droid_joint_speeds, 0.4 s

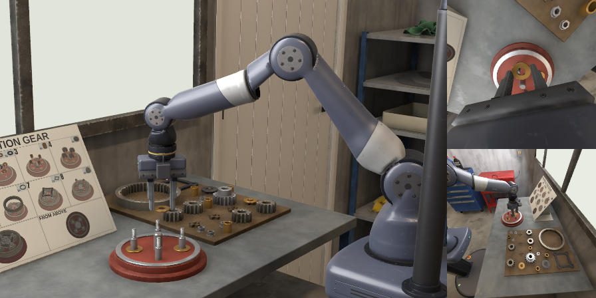R joints -25 51 60 -1 69 65, 575 235 118, 0 -1 -100, -65 -76 1, 39. Torso joints 542. Base. Camera -532 1414 673, 60 -76 -25, -78 -62 2

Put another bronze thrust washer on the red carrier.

[-0.05, 0.06, -0.02, 0.01, -0.05, 0.15, 1.00, 0.000, 0.000, 0.000, 0.000]
